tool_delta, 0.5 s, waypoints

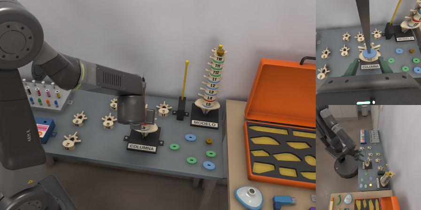R -36 721 623, 8 80 59, 99 0 -13, 59. Base. Camera 903, 2 72 69, 100 -3 0

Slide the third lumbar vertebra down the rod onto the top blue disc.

R521415522509476490504 B500500500
